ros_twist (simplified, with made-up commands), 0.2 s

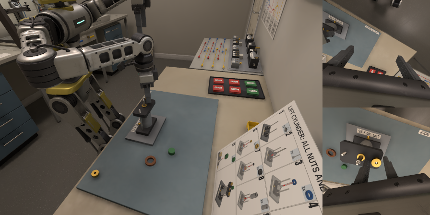R 443 -278 152, 0 0 -100, -23 97 0, 35. L 403 -26 359, 0 0 -100, 0 100 0, 110. Base. Camera 553 -843 526, -8 80 -60, 100 7 -5

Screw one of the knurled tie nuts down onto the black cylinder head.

right_twist: {linear: {x: 0.000, y: 0.003, z: 0.001}, angular: {x: 0.00, y: 0.00, z: 0.04}}
right_gripper: {position: 0.035}
left_twist: {linear: {x: 0.000, y: 0.000, z: 0.000}, angular: {x: 0.00, y: 0.00, z: 0.00}}
left_gripper: {position: 0.110}
cmd_vel: {linear: {x: 0.000, y: 0.000}, angular: {z: 0.00}}
